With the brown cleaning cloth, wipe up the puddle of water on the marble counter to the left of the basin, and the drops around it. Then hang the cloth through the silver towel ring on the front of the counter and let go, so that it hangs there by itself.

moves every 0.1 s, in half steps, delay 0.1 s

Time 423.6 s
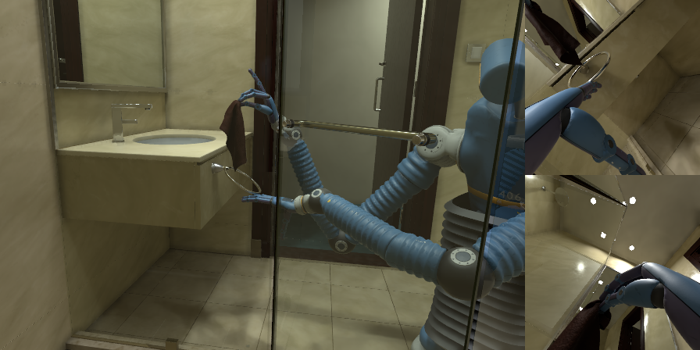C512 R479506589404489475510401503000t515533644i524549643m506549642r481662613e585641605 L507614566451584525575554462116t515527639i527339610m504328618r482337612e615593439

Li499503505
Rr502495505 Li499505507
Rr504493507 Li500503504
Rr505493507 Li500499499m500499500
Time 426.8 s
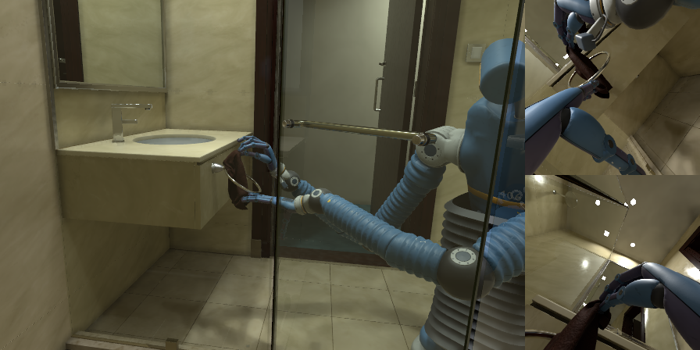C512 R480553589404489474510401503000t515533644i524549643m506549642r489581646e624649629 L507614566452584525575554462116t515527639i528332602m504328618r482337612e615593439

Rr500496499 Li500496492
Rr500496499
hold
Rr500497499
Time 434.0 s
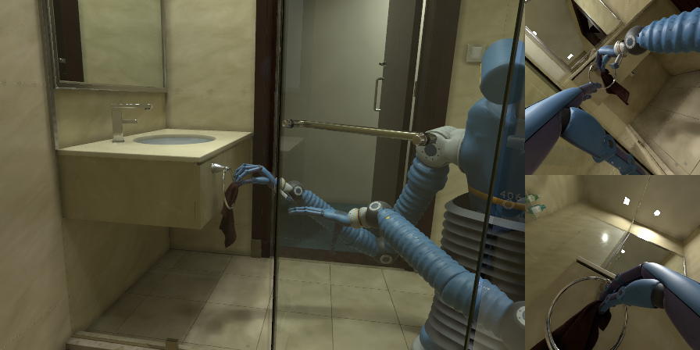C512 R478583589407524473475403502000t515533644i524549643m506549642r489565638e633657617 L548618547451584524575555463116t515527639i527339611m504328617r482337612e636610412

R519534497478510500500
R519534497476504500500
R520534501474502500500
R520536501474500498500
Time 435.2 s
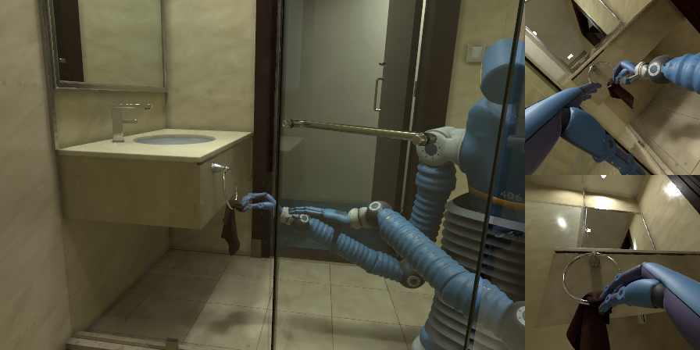C512 R483607589408510462469423555000t514534644i524548643m506549642r489565638e650667585 L548618547451584524575555463116t515527639i527339611m504328617r482337612e636610412

R479528503475486494500
R477524502479486490500
R477518502484486489500
R480512501485488491500e479496503
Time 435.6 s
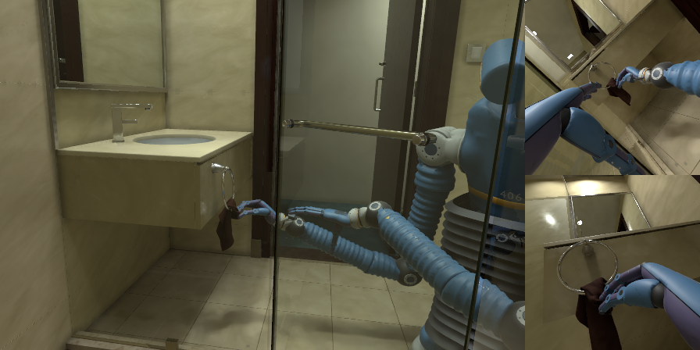C512 R479613589413507452459436565000t514534644i524548643m506549642r489565638e648667589 L548618547451584524575555463116t515527639i527339611m504328617r482337612e636610412

R484510501489490494500e483496503
R488506500493494495500e488498502
R494502501496498497500e493500503
Re498500502
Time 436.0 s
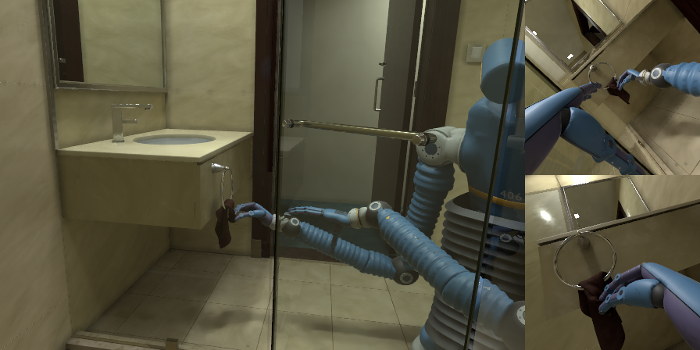C512 R475616589416507446452442566000t514534644i524548643m506549642r489565638e645666589 L548618547451584524575555463116t515527639i527339611m504328617r482337612e636610412

hold
hold
hold
hold
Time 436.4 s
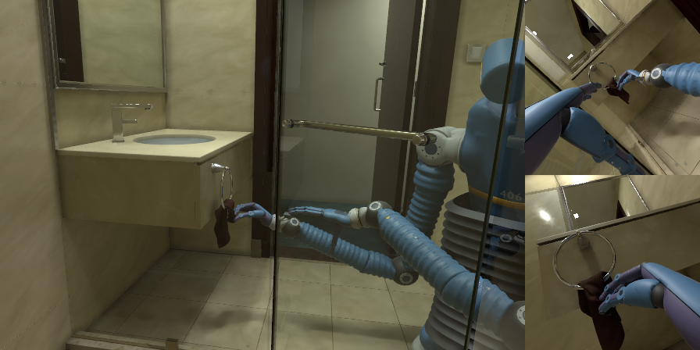C512 R475616589416507446452443567000t514534644i524548643m506549642r489565638e644666589 L548618547451584524575555463116t515527639i527339611m504328617r482337612e636610412

hold
hold
hold
hold
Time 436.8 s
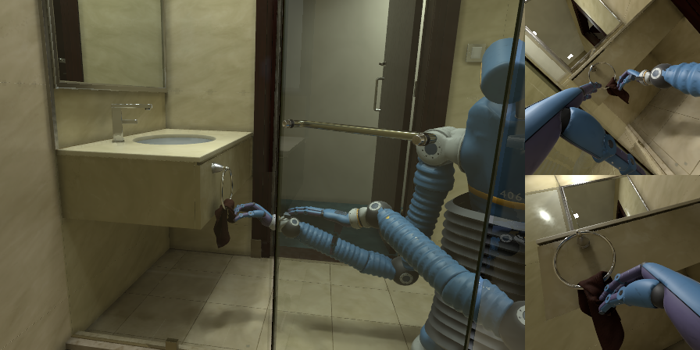C512 R475616589416507446452443567000t514534644i524548643m506549642r489565638e644666589 L548618547451584524575555463116t515527639i527339611m504328617r482337612e636610412

hold
hold
hold
hold
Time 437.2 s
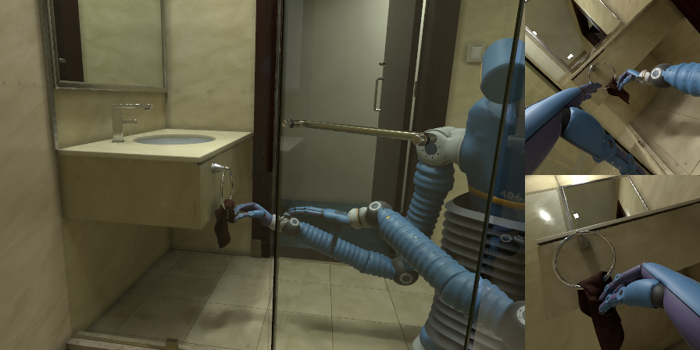C512 R475616589416507446452443567000t514534644i524548643m506549642r489565638e644666589 L548618547451584524575555463116t515527639i527339611m504328617r482337612e636610412

hold
hold
hold
hold
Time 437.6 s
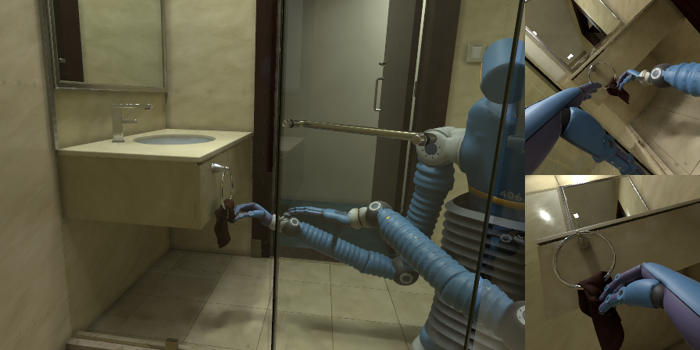C512 R475616589416507446452443567000t514534644i524548643m506549642r489565638e644666589 L548618547451584524575555463116t515527639i527339611m504328617r482337612e636610412

hold
hold
hold
hold
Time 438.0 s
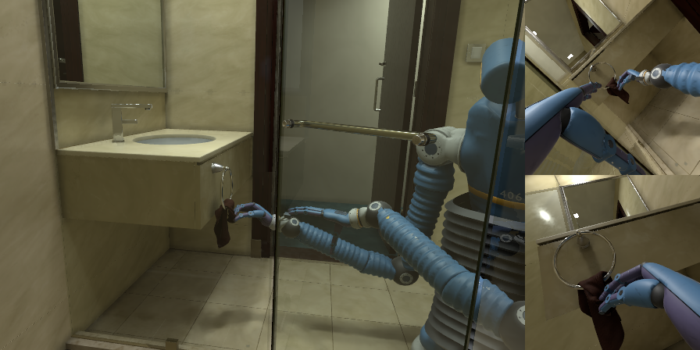C512 R475616589416507446452443567000t514534644i524548643m506549642r489565638e644666589 L548618547451584524575555463116t515527639i527339611m504328617r482337612e636610412

R502500500500498500500
R500506498498498498500
R498512498496498497500
R496514497
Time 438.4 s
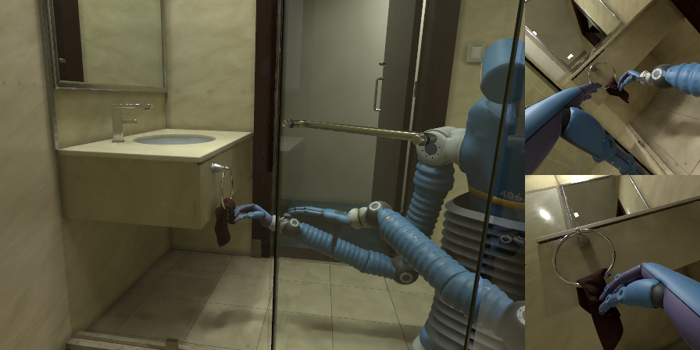C512 R475618589417507445451444567000t514534644i524548643m506549642r489565638e645666590 L548618547451584524575555463116t515527639i527339611m504328617r482337612e636610412

R498518500498498498500
R499516496496498497500
R499514496496498497500
R498512498498498498500
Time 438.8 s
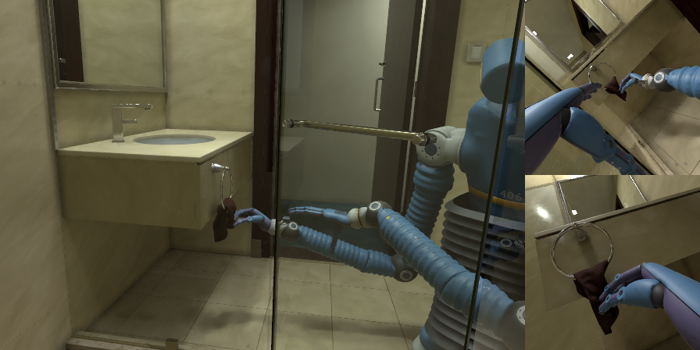C512 R474623588418507444449446567000t514534644i524548643m506549642r489565638e646665595 L548618547451584524575555463116t515527639i527339611m504328617r482337612e636610412

R498510498
R498506498498498500500
hold
hold
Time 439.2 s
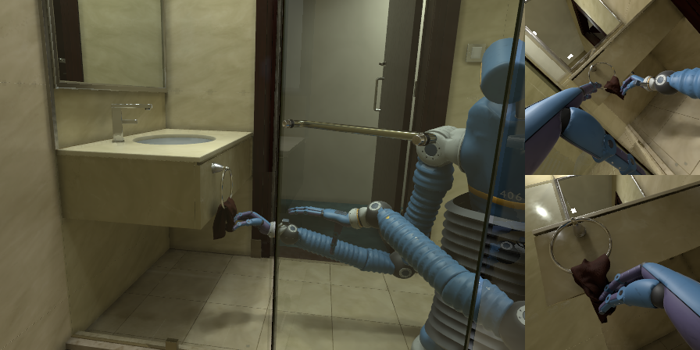C512 R474625588418507443448447567000t514534644i524548643m506549642r489565638e646664600 L548618547451584524575555463116t515527639i527339611m504328617r482337612e636610412

hold
hold
R502496500
hold
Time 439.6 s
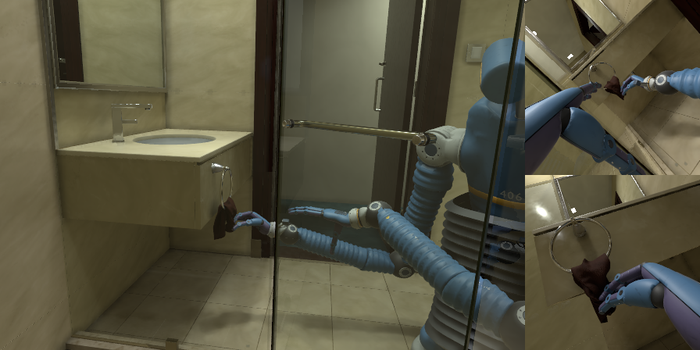C512 R474625588418507443448447567000t514534644i524548643m506549642r489565638e646664600 L548618547451584524575555463116t515527639i527339611m504328617r482337612e636610412

hold
hold
hold
hold
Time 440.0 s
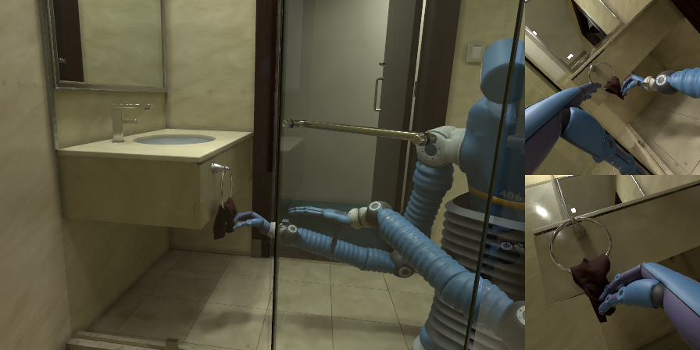C512 R474625588418507443448447567000t514534644i524548643m506549642r489565638e646664601 L548618547451584524575555463116t515527639i527339611m504328617r482337612e636610412

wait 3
R500490498
R500486498
R500484500
R502484500
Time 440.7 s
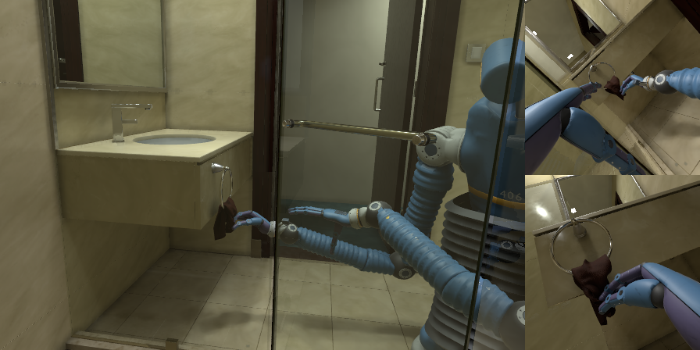C512 R474624588418507443448447567000t514534644i524548643m506549642r489565638e646665597 L548618547451584524575555463116t515527639i527339611m504328617r482337612e636610412

R502484498
R502486500
R502488500
hold
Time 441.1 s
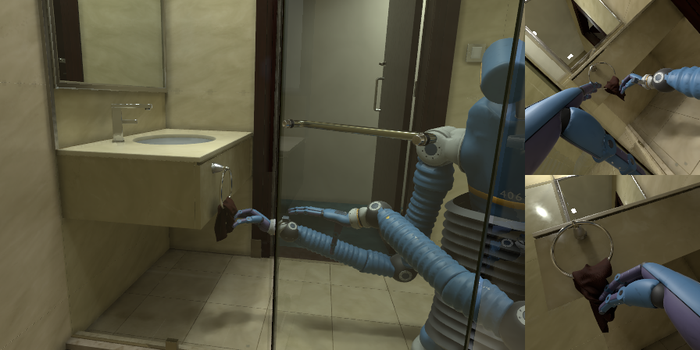C512 R474622588418507443448447567000t514534644i524548643m506549642r489565638e645665594 L548618547451584524575555463116t515527639i527339611m504328617r482337612e636610412

R500492498
hold
hold
R502496500
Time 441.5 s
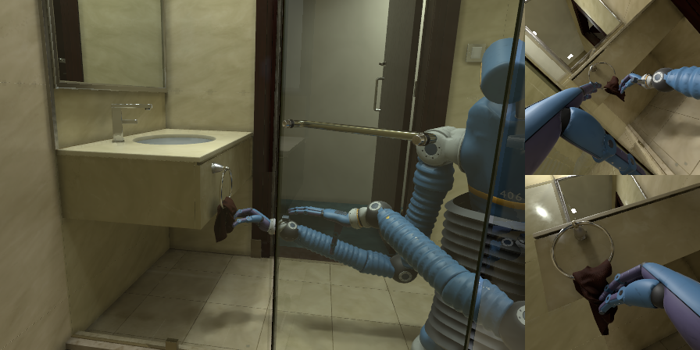C512 R474621588418507443448447567000t514534644i524548643m506549642r489565638e644666592 L548618547451584524575555463116t515527639i527339611m504328617r482337612e636610412

hold
hold
hold
hold
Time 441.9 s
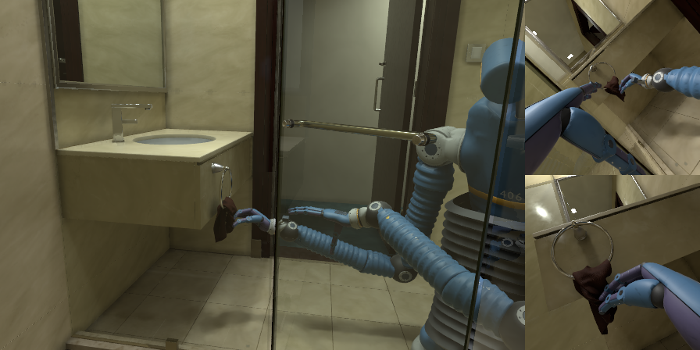C512 R474622588418507443448447567000t514534644i524548643m506549642r489565638e645666593 L548618547451584524575555463116t515527639i527339611m504328617r482337612e636610412

hold
hold
hold
hold
R502500498
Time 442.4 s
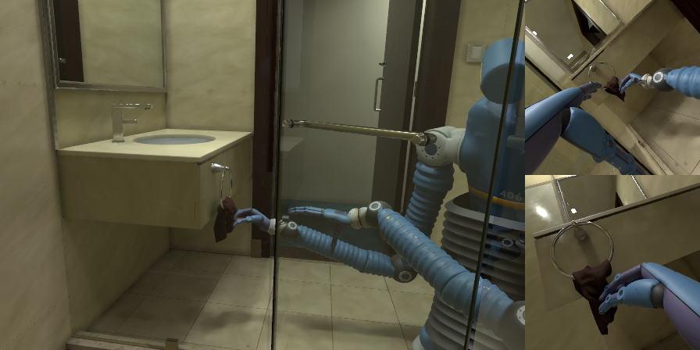C512 R474622588418507443448447567000t514534644i524548643m506549642r489565638e645666593 L548618547451584524575555463116t515527639i527339611m504328617r482337612e636610412

R500506498
R500510500
R500512502
R500514500
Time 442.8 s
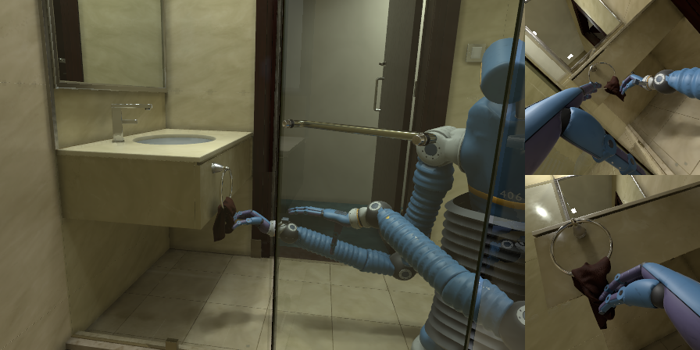C512 R474624588418507443448447567000t514534644i524548643m506549642r489565638e646664599 L548618547451584524575555463116t515527639i527339611m504328617r482337612e636610412

R500512500
R500512498
R500510500
R500510500
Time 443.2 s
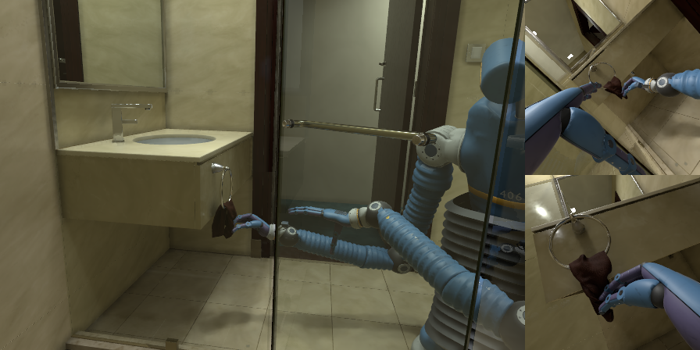C512 R473628588418507443448447567000t514534644i524548643m506549642r489565638e647662606 L548618547451584524575555463116t515527639i527339611m504328617r482337612e636610412

R502506500
R502502498
hold
hold
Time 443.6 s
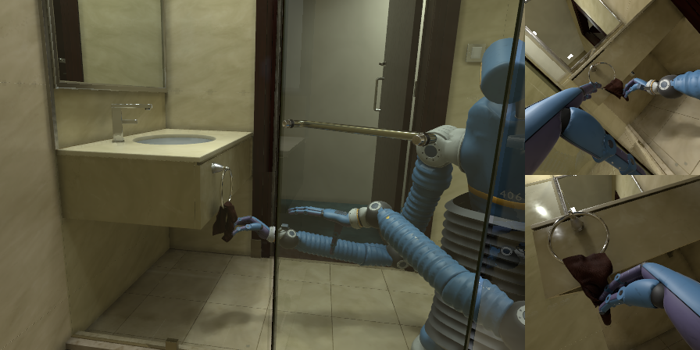C512 R473630588418507443448447567000t514534644i524548643m506549642r489565638e647660613 L548618547451584524575555463116t515527639i527339611m504328617r482337612e636610412

hold
hold
hold
hold
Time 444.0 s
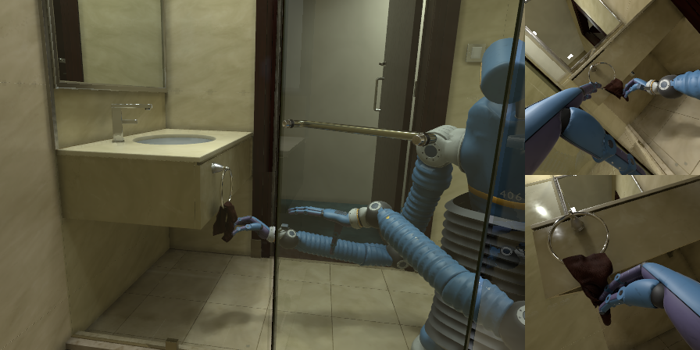C512 R473630588418507443448447567000t514534644i524548643m506549642r489565638e647660613 L548618547451584524575555463116t515527639i527339611m504328617r482337612e636610412

hold
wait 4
R502492500
R500488500
R500484500
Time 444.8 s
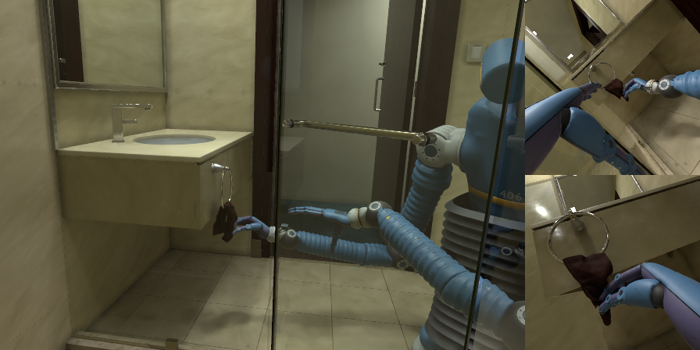C512 R473629588418507443448447567000t514534644i524548643m506549642r489565638e647661611 L548618547451584524575555463116t515527639i527339611m504328617r482337612e636610412

R500484500
R500484500
R498484500
R500488500
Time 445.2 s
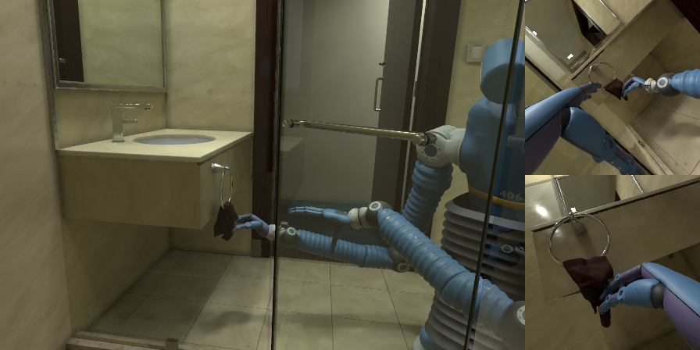C512 R473627588419507442448447567000t514534644i524548643m506549642r489565638e646662607 L548618547451584524575555463116t515527639i527339611m504328617r482337612e636610412

R502492500
hold
hold
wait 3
R500488498e494506477
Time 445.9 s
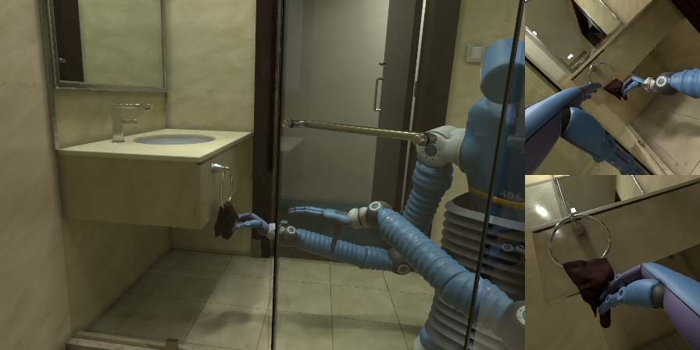C512 R473627588418507443448447567000t514534644i524548643m506549642r489565638e646663605 L548618547451584524575555463116t515527639i527339611m504328617r482337612e636610412

R500480498e491512456
R502476498
R502474498
R502472498 L502496500
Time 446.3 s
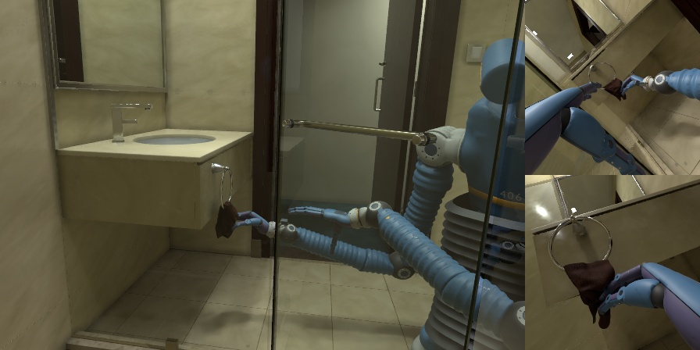C512 R473624588418507443448447567000t514534644i524548643m506549642r489565638e645665597 L548618547451584524575555463116t515527639i527339611m504328617r482337612e636610412

R502474500
R504478501
R504480499
R502484498
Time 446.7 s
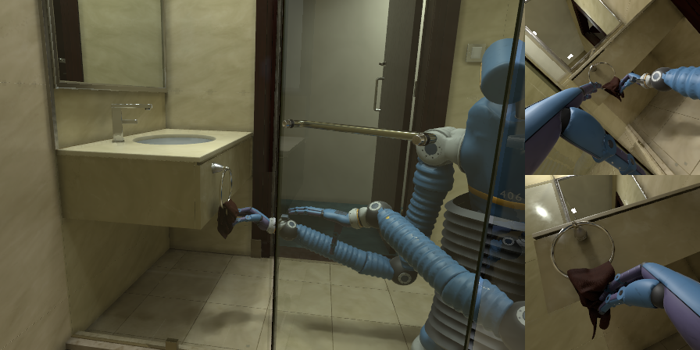C512 R473620588419507443448447567000t514534644i524548643m506549642r489565638e643666588 L548618547451584524575555463116t515527639i527339611m504328617r482337612e636610412

R500488498
hold
R502494500
hold
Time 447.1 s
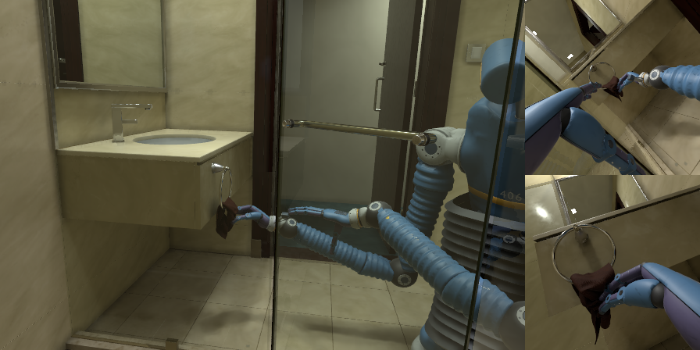C512 R473618588419507442448447567000t514534644i524548643m506549642r489565638e641667586 L548618547451584524575555463116t515527639i527339611m504328617r482337612e636610412

hold
hold
hold
hold
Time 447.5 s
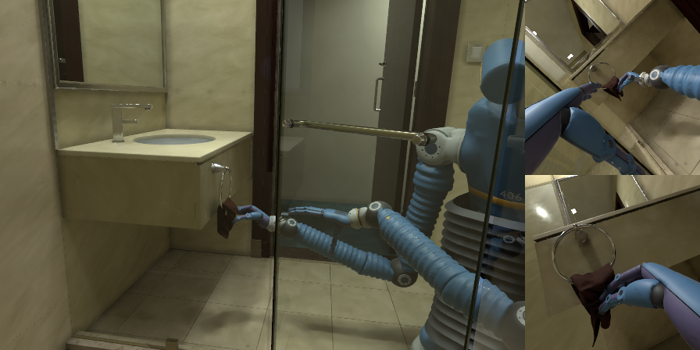C512 R473618588418507443448447567000t514534644i524548643m506549642r489565638e642667586 L548618547451584524575555463116t515527639i527339611m504328617r482337612e636610412

hold
hold
hold
hold
